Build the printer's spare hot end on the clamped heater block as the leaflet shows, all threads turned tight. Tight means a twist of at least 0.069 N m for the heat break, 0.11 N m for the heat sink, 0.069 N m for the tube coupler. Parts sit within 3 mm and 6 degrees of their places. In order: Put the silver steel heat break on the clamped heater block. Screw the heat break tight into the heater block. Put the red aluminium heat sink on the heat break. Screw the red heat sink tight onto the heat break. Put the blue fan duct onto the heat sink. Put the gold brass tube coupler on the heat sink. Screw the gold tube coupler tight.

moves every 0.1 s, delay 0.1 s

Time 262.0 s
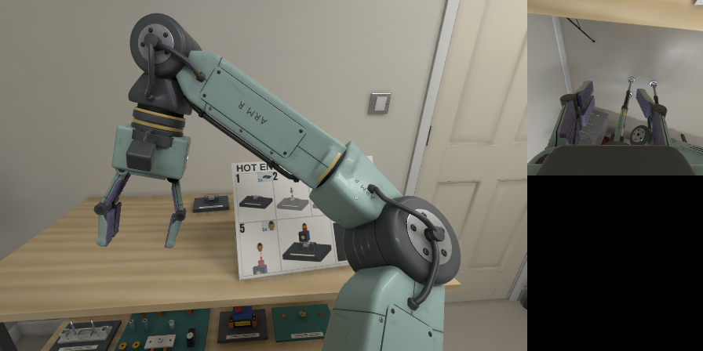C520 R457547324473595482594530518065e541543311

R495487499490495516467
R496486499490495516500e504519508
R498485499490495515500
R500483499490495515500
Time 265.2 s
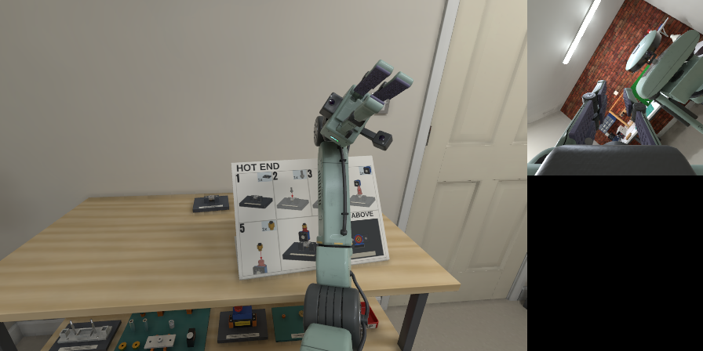C520 R537501326497465406444578473028e532592328

hold
R499500500
hold
R511503500501497504500
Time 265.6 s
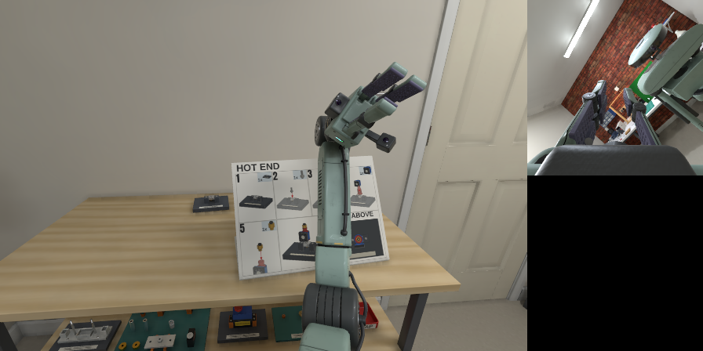C520 R539501326500466406443577472028e531593328

R529507499503493511500
R540512499505491515500
R542515498506490516500e496497502
R539517499506490515500
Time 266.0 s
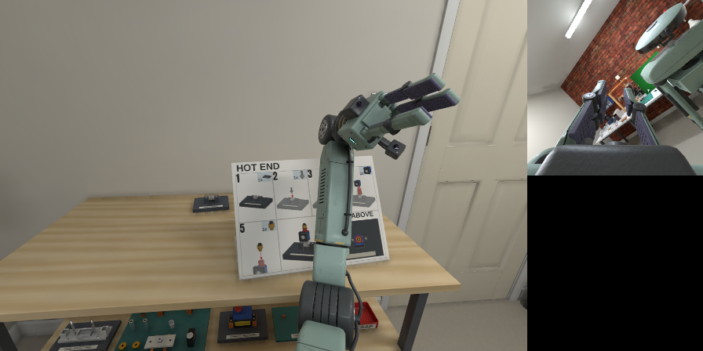C520 R552505326514472405434569470028e529592329

R537518500507490515500
R535520501508490515500
R533521501508490515500
R531523502508490515500e485494505
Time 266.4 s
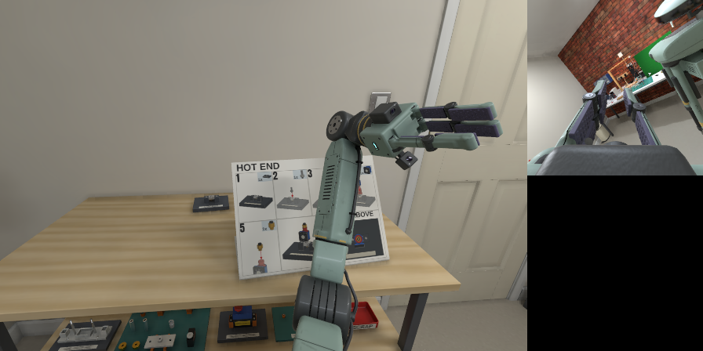C520 R568513326532487406425556466028e527591330

R528524503508491515500e483493505
R525525505509491515500e480490505
R523525507510491514500e481488505
R520526508510491514500
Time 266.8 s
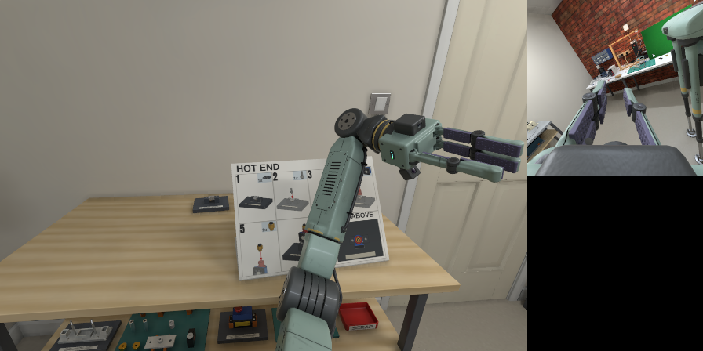C520 R579524327545507411418544462028e520588331

R517526508510491514500e476483504
R515527510510491514500e475483503
R511525512510491514500e480479502
R510525512510491515500e483480500
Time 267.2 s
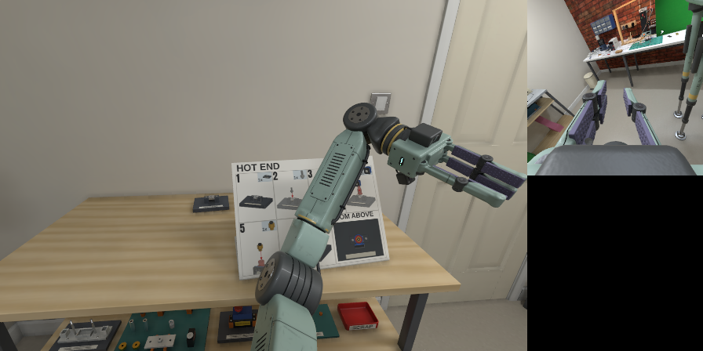C520 R587535331552529419416532457028e512581333

R507525513511491515500e483478499
R503524515511491514500e482479498
R500523515510492513500e483476498
R498523517511492514500e486478496
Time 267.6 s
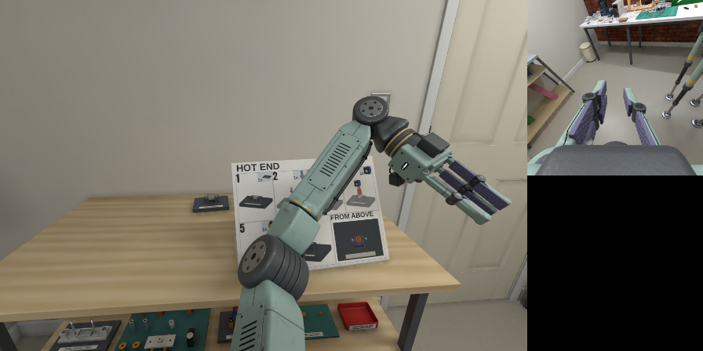C520 R589545337553551432416521450028e505572333

R496521518511491514500e489479496
R494520519511491514500e488477494
R491518519510492514500e491478494
R488516520510492514500
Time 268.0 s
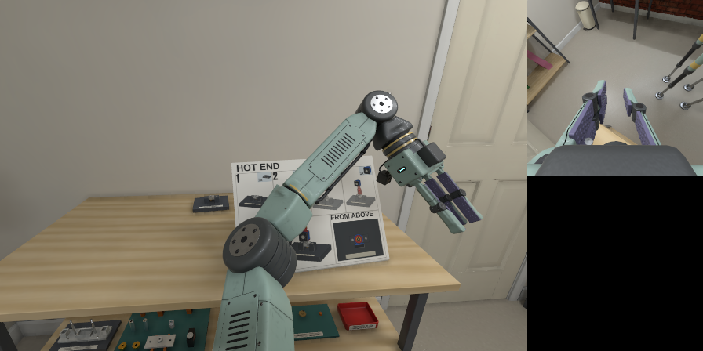C520 R587555345547571448419512443028e500563331

R486515520511492514500
R484513521511492514500
R482510521511491514500
R480508520511491514500
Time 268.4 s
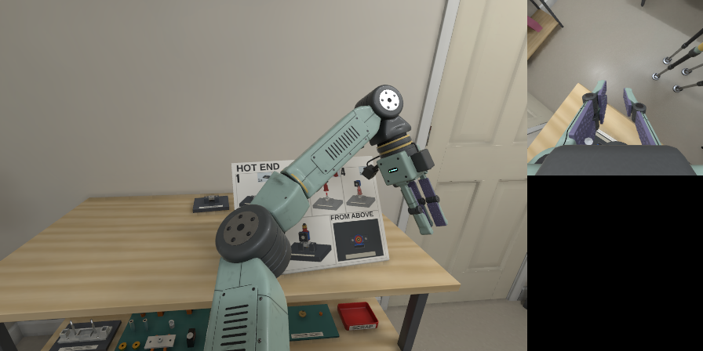C520 R581561354536586465424505435028e497556329

R477507520511492514500
R476504520510492514500
R474502520510491514500
R474500519510491513500
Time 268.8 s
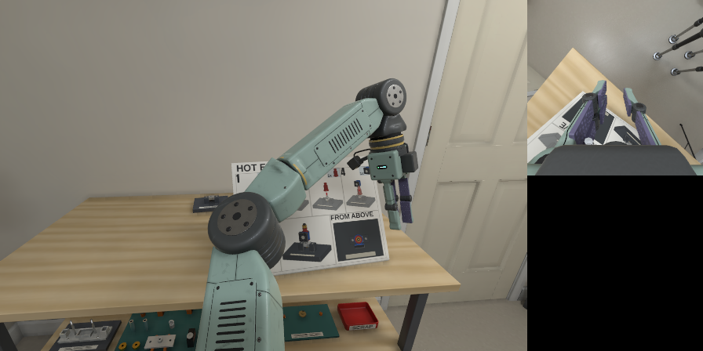C520 R570563363520596483433501426028e495549326

R472497518510492513500
R474496516509492512500
R479496512507494510500
R487497507504496506500
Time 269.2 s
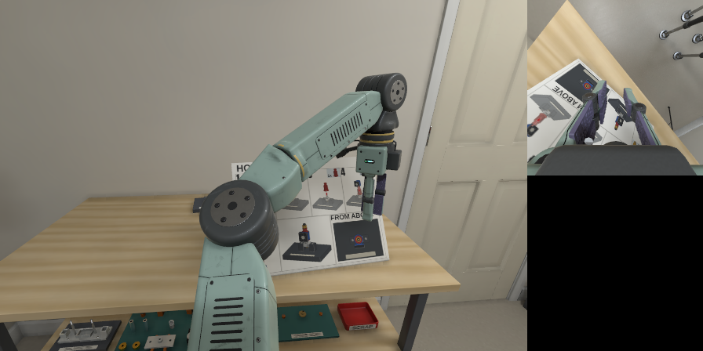C520 R559562370504600497442500418028e493543323

hold
hold
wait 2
R500500500
R500498500
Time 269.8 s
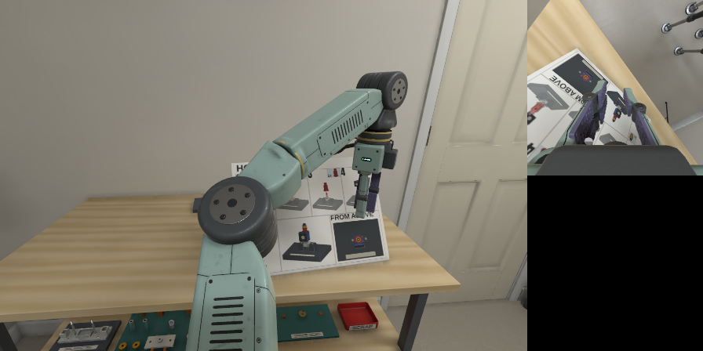C520 R557562371500600500444500417028e493542322

R500492500e500491499
R500485500e500483499
R500478500e501479499
R500475500e503478499
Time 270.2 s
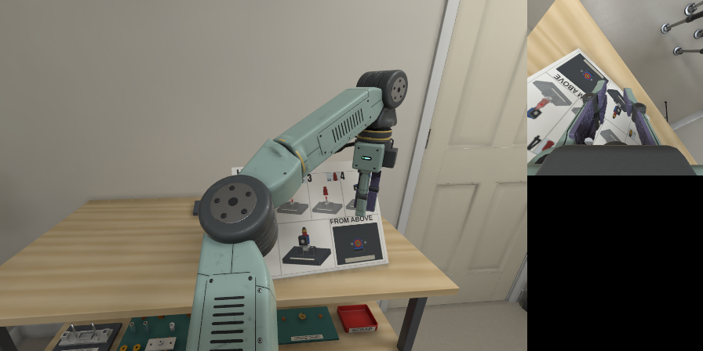C520 R556563370500600500445500417028e492544321

R500477500e502478499
R500479500e501480500
R500481500e500481500
R501481500e500481500
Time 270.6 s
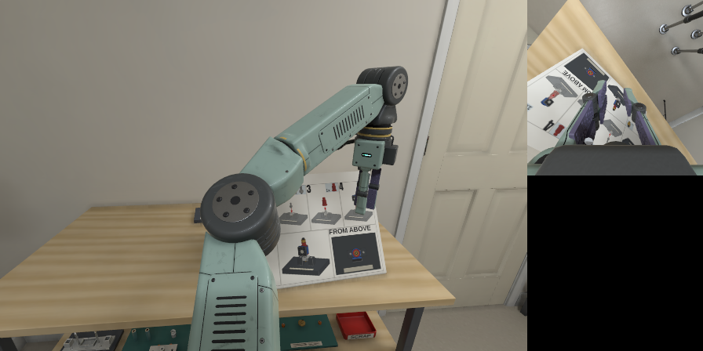C520 R556557367500600500445500417028e494538317

R500482500e499481500
R500481500e500481500
R500481500e500481500
R500482500e500481501
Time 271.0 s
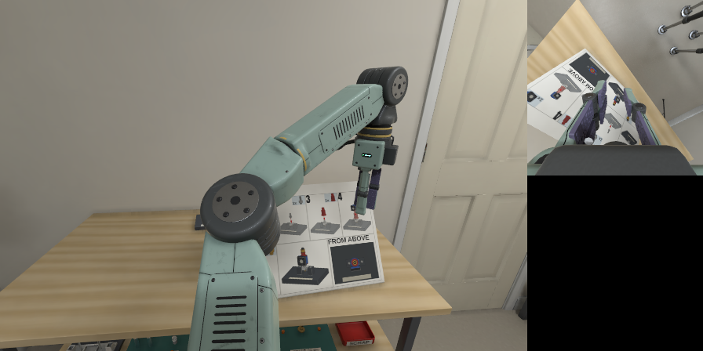C520 R553561373500600500445500417028e490543323

R500485500e498482501
R500489500e496485502
hold
hold
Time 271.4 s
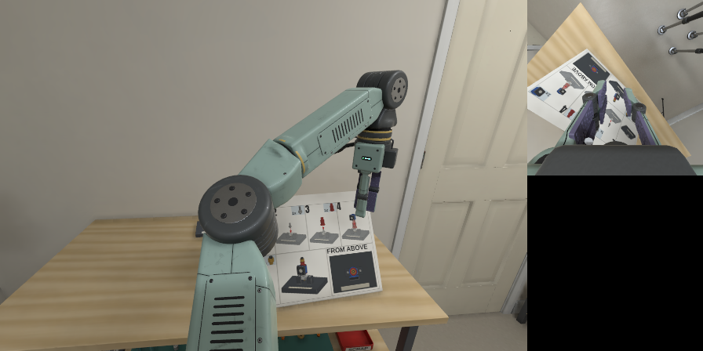C520 R555563371500600500444500417028e491543323

hold
hold
hold
B502500500
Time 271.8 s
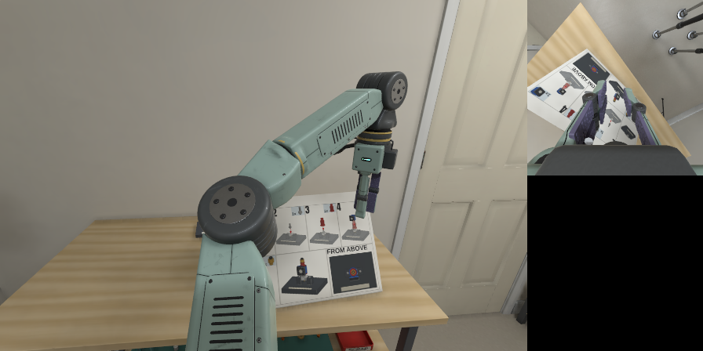C520 R555564371500600500444500417028e490543323

B509500500
B521501500
B534502500
B545502500
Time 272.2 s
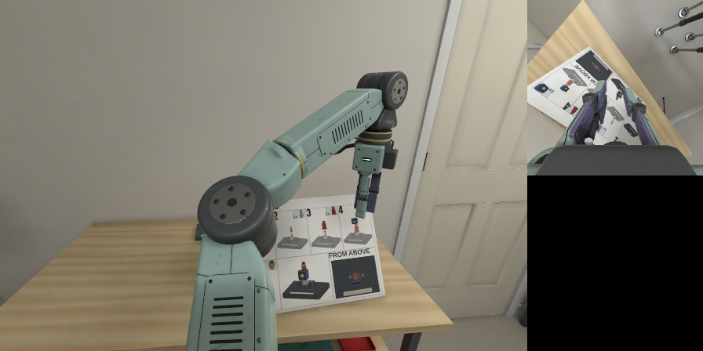C519 R556557372500600500444500417028e492537321

B554502500
B559503500
B564503500
B565503501
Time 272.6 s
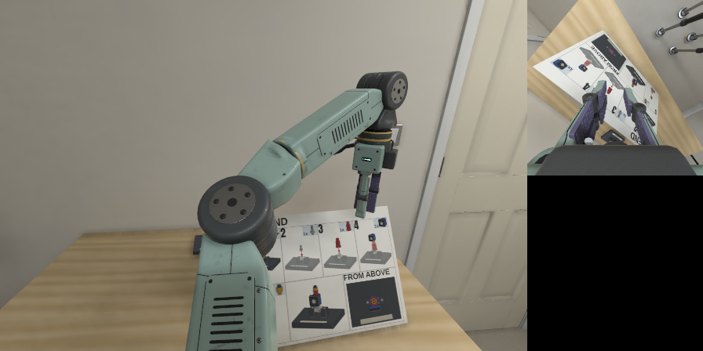C521 R554566372500600500445500417028e491545320

B564503501
B559503500
B552502500
B542502500
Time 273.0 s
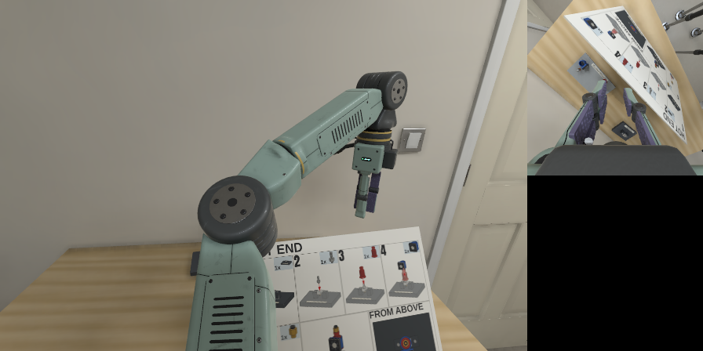C520 R558568375500600499445500417028e495547322

B531501500
B519501500
hold
hold
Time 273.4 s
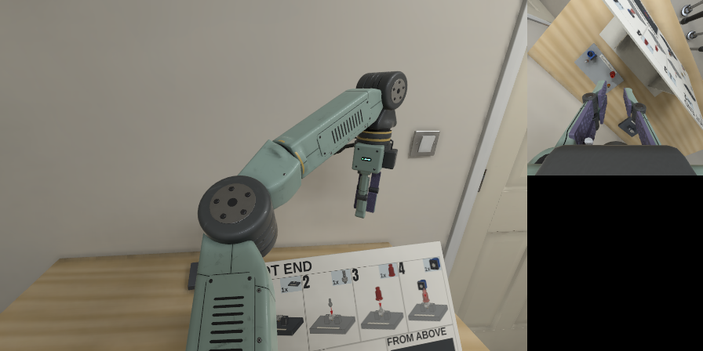C520 R557562373500600499445500416028e493542323

R500499499500500500490 B500500500
R502503502500502500500
R504509506500505500500
R508514509500510500500
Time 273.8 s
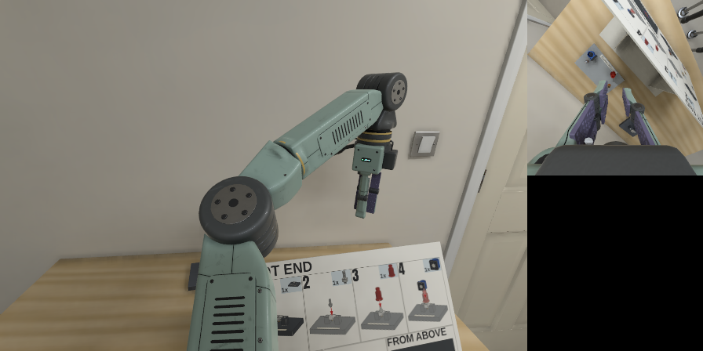C520 R557563374500600499443500418021e494542323

R512518512500514500500
R514523516500517500500
R515526518500518500500
R515526518501519500500
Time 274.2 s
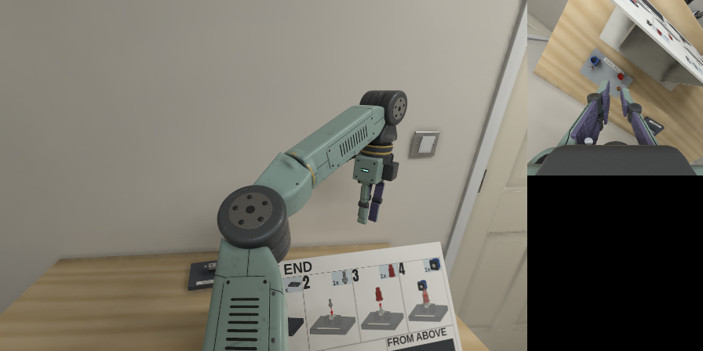C520 R562572379500600499427499432018e498547326

R515526517501519500500
R516526518501519500500
R516526518500519500500
R516526518501519500500
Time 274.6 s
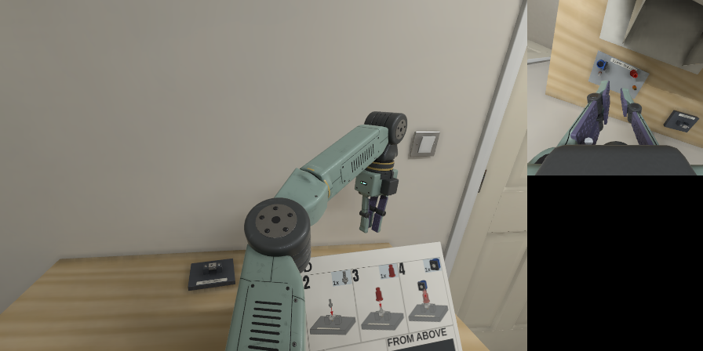C520 R569583387500600499411499455018e507553328

R516526517501519499500
R514524516501518499500
R513521515501515500500
R510515511501511500500
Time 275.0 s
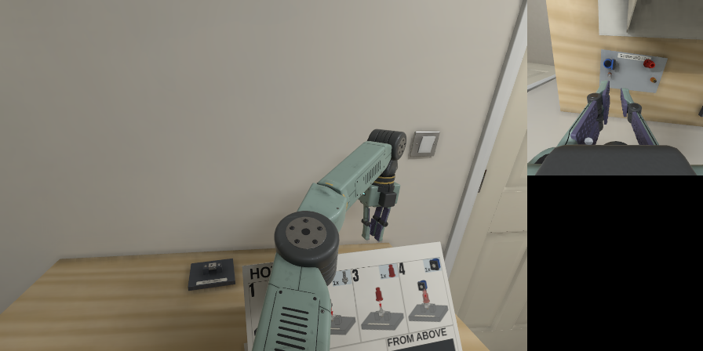C520 R575594394500600499402500481018e518559329

R506510507501507500500
hold
R501501501500501500500
hold
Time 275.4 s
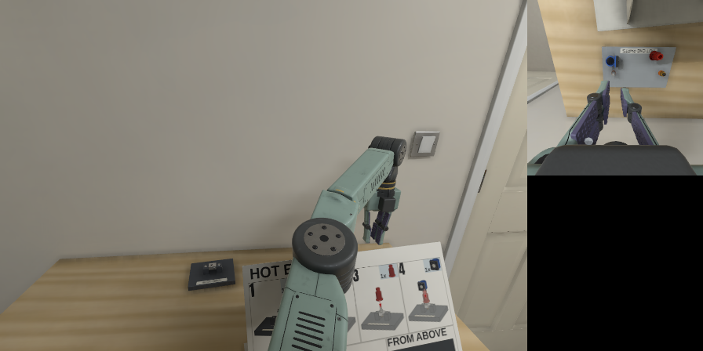C520 R577598397500600499401500490018e524561328

R500500500
hold
R500500500
Re501492497
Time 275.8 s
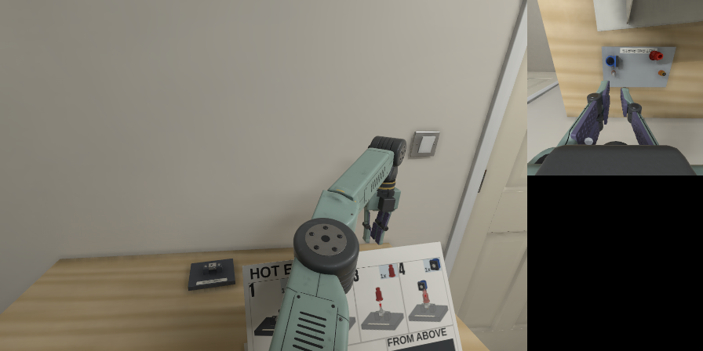C520 R577598397500600499401500490018e525561328

Re501488496
Re500488496
Re501490496
Re502491496
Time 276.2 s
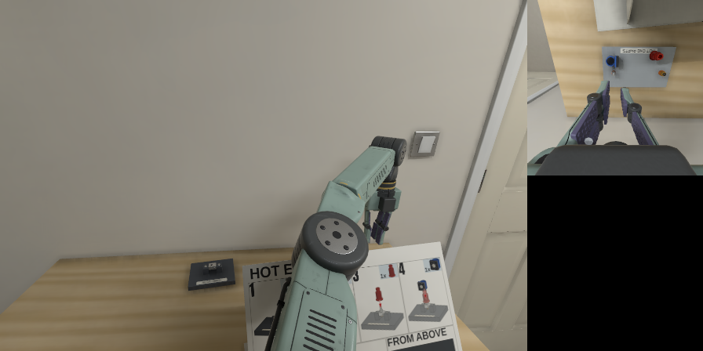C520 R577598397500600499401500490018e525558327

Re503491496
Re503491496
Re503492496
Re504492495
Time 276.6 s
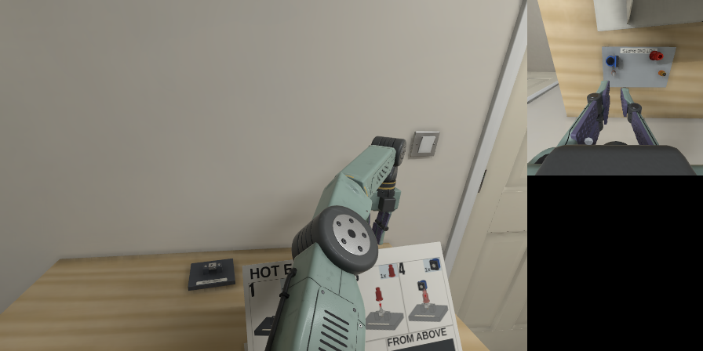C520 R577598397500600499401500490018e526554325

Re505493495
Re505493495
hold
Re504496497
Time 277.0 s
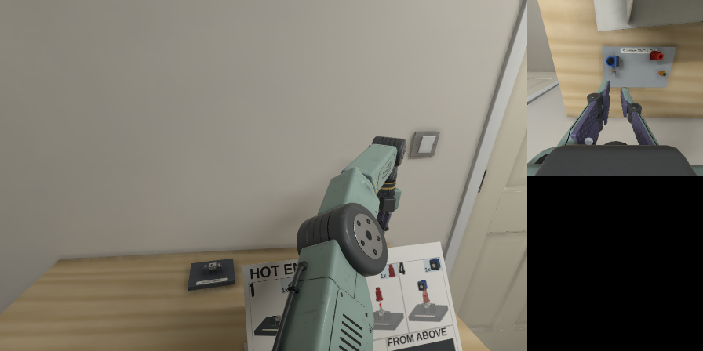C520 R577598397500600499401500490018e528551323

hold
hold
hold
R500504501500500500506
R500510501
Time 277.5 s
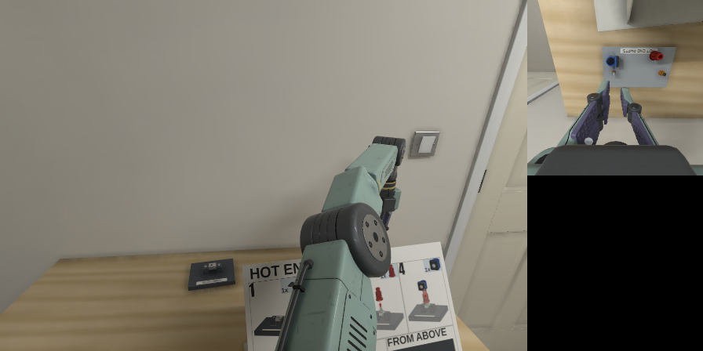C520 R577598397500600499401500490018e529550322

R500519501e491504506
R501525502e488508508
R501530502e488512510
R502528502e490513509
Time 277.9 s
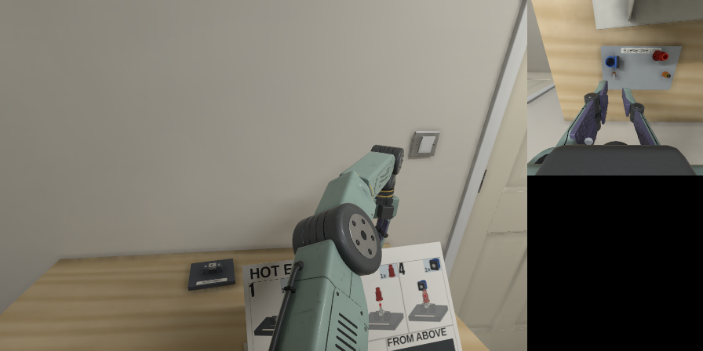C520 R577605397500600499401500490024e526552324

R501521502e492511507
R501512501e495506504
R500506500
hold
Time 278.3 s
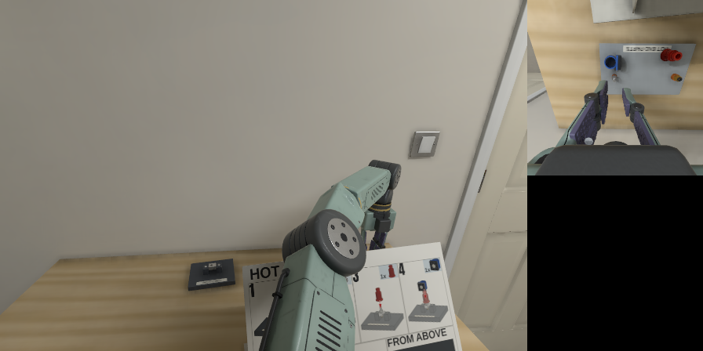C520 R578614398500600499401500490024e523557327

hold
hold
R500506500
R500514500e494509505
R500525500e490516508
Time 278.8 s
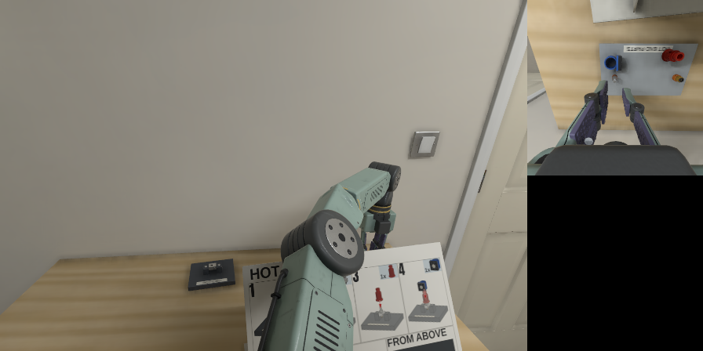C520 R578616398500600499400500490024e522557327

R500532500e490517508
R500530500
R500524500
R500516499500499500500
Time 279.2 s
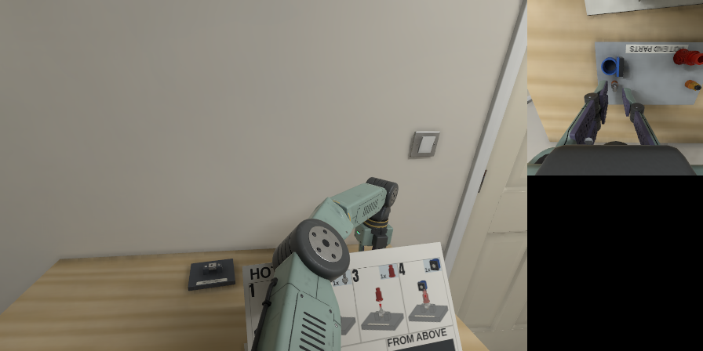C520 R578627398500600499401500490024e519563330

R500511498500499500476
R500505499
R500502499500501500500
R500500500
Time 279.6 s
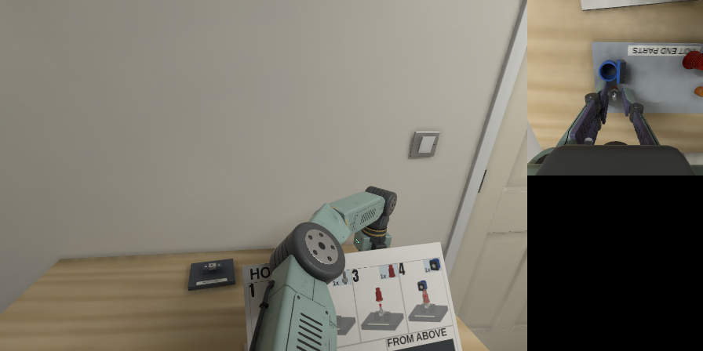C520 R578633397500600499401500489020e518565331

hold
hold
hold
hold
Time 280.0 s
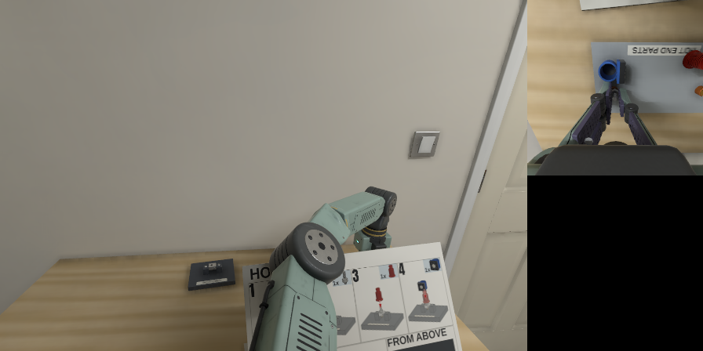C520 R578633397500600499401500490010e518565331

hold
R500493500
R500485500
R499471500
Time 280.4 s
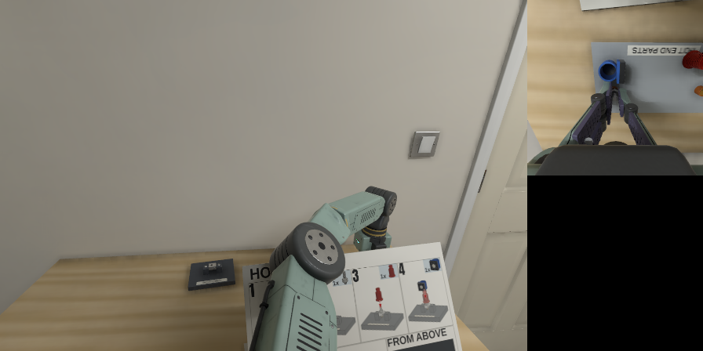C520 R578632397500600499401500490009e518565331

R497461500500499500500
R487455501500495500500
R475456501500490500500
R461463503500486500500
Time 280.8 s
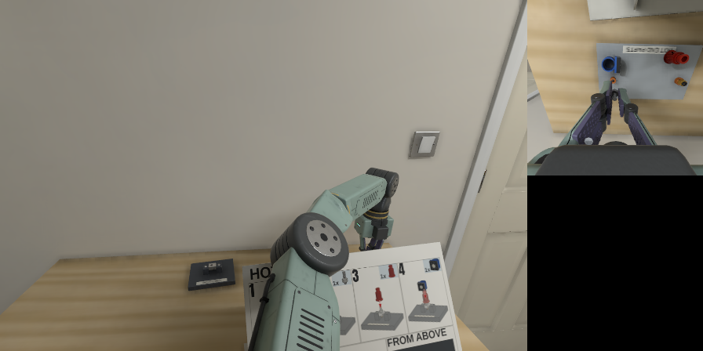C520 R576617398500600500401500487009e518558329

R453473503499483500500e462485499
R449482503499482500500e456493500
R448488504499481500500e456498500
R447494504499481500500e457501499
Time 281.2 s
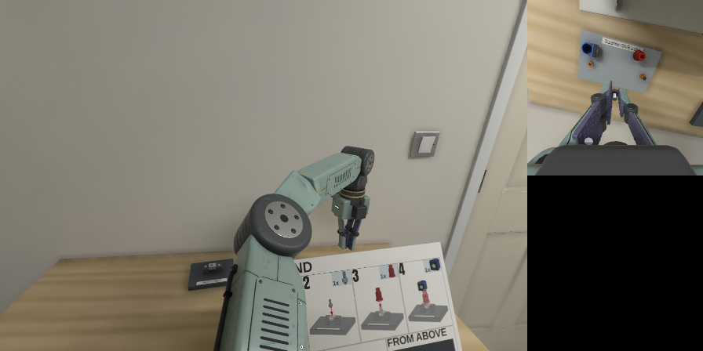C520 R557604399500600500407500464009e501551328

R445498504500481500500e455504498
R445502504500481500500e458504495
R444504504499481500500
R445506504499481500500
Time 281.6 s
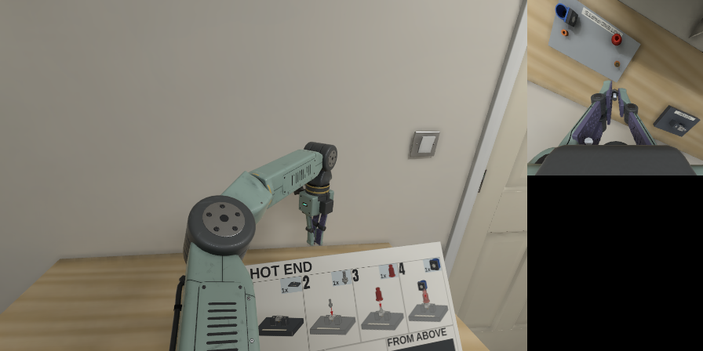C520 R533602400501600500421501439009e482551326

R446508503500482501500e466507494
R446509503500482501500e467510493
R446510504500482500500
R446511504500482500500
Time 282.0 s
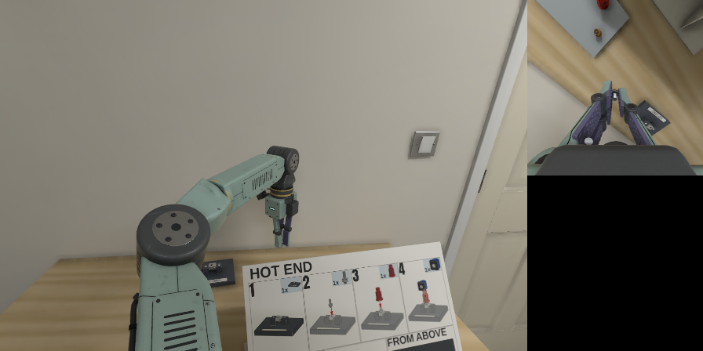C520 R510605401500600500441500419009e467553322

R447510504500482500500
R446510504500481500500
R446510504500482500500
R447511503500482501500
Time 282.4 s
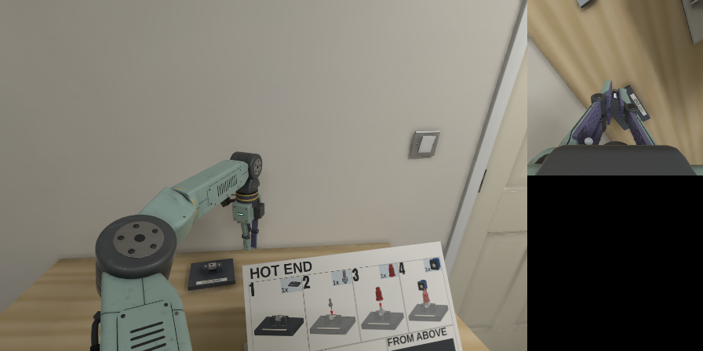C520 R486610403501600500465500406009e456555318

R449512503500482501500
R455514503500483500500
R464516503500485500500
R477517502500488501500
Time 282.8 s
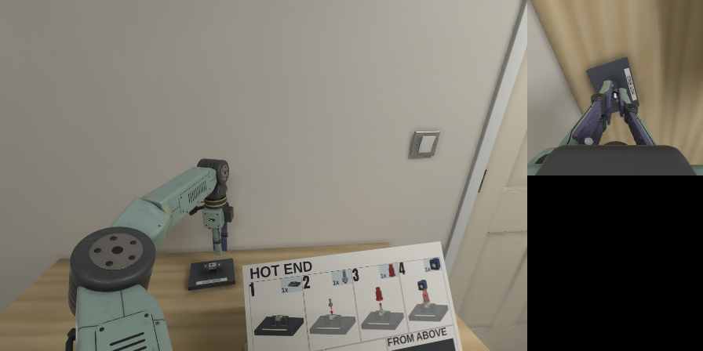C520 R465615404501600500491500400009e450559315

R490514501500490501500
R498507500500478501500
R500502500500464500500
R500499500501457500500
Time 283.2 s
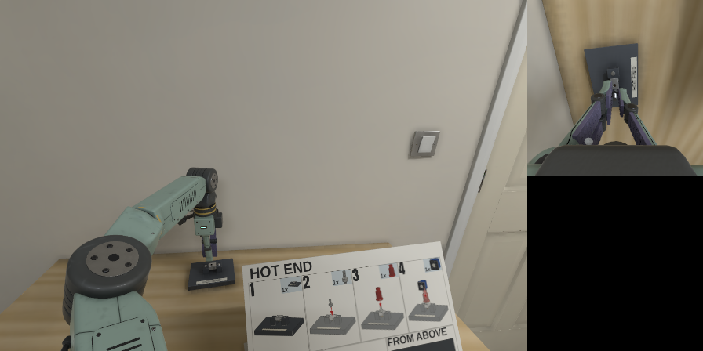C520 R458621405500600499515499401009e449561315

R500499500500455500500
R500499500500455500500
R500500500500458500500
R501500500500474499500
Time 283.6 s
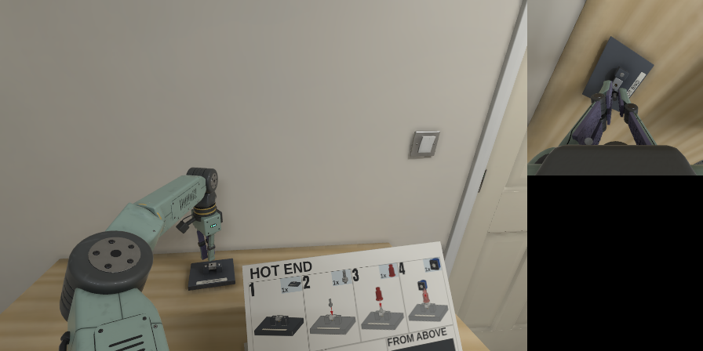C520 R458620405500600500572500431009e449559315

R500500500500491499500
hold
R500500500
R501501500
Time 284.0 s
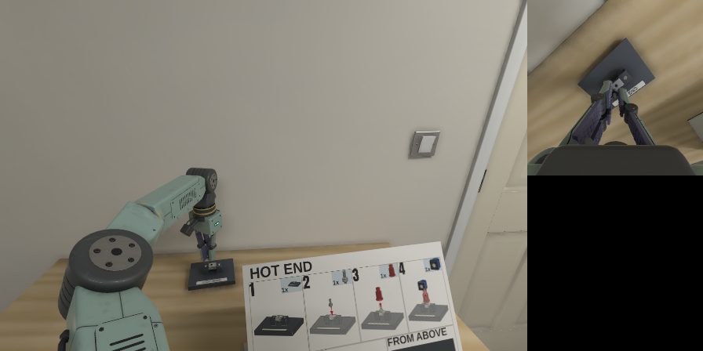C520 R458621405501600500586499449009e449558314

R502504500
R502507500
R502509500
R501509500
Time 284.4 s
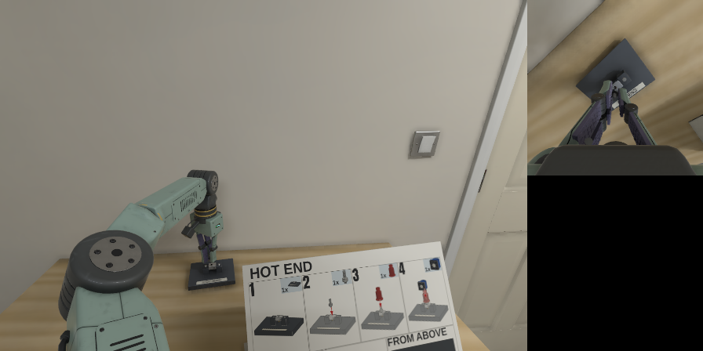C520 R459623405501600500586499449009e449559315

R500508500
R500506500
hold
hold
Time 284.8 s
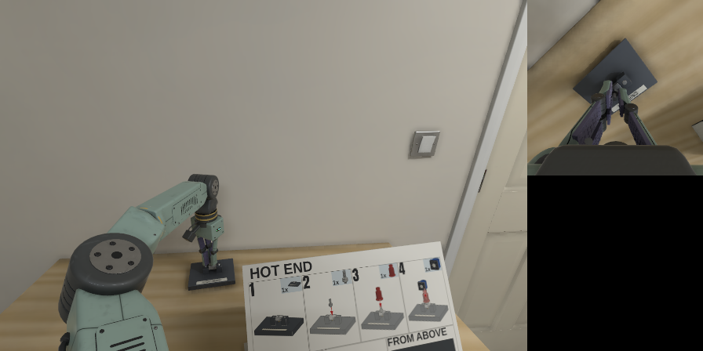C520 R459625405501600500586499449009e449560315

R500502500500522501500
R500502499500545501500
R500502499500554500500
R500502500500554500500
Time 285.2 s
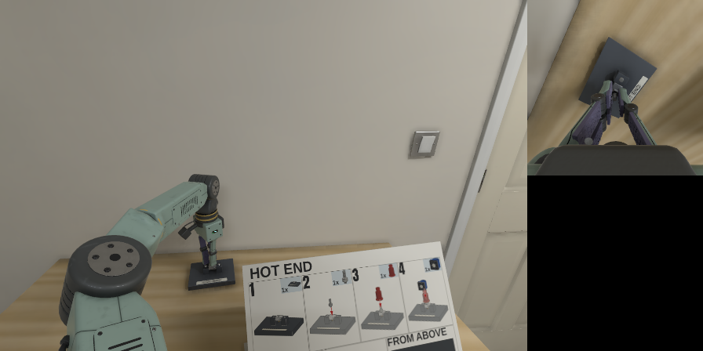C520 R459625405500600500558500419009e448561315

R500502500500556500500
R500502500500556500500
R500502500500556500500
R500502500500556500500
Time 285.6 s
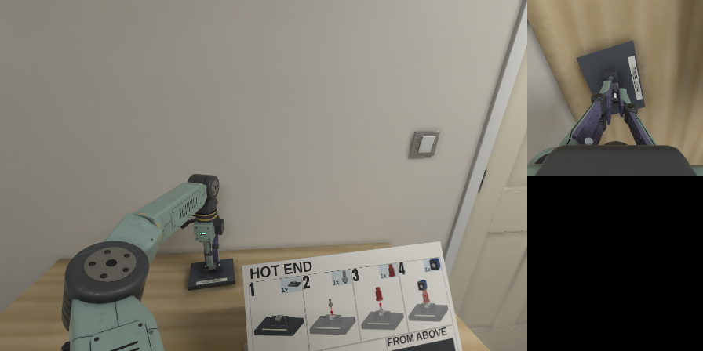C520 R459625405501600500481500402009e447564315

R500502500500555500500
R500502500500555500500
R500502500500555500500
R500502500500556500500
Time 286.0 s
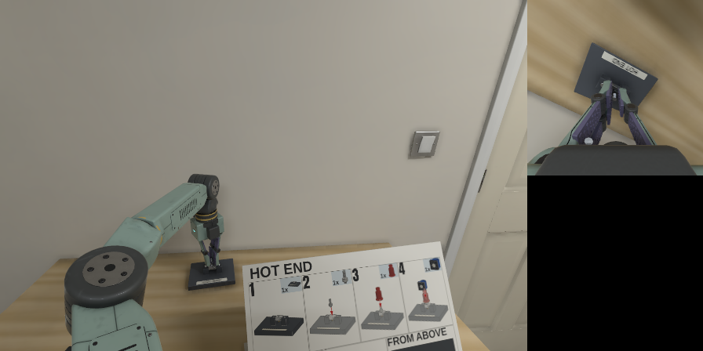C520 R459625405500600500416500446009e447566316

R500502500500556500500
R500502500500555500500
R500502500500555500500
R500502500500555500500
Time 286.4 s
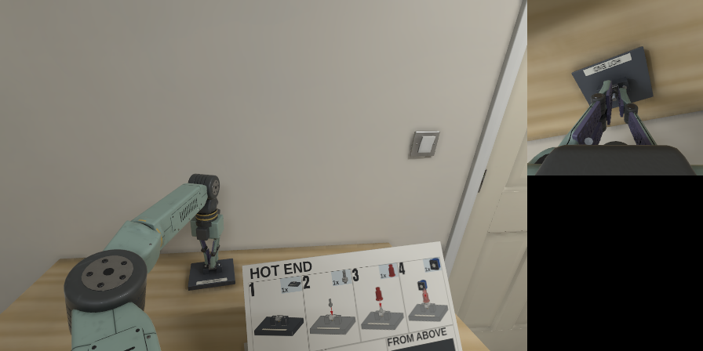C520 R459625405500600500403500525009e447568316

R500502500500555500500
R500502500500555500500
R501502500500555501500
R501502500500555501500
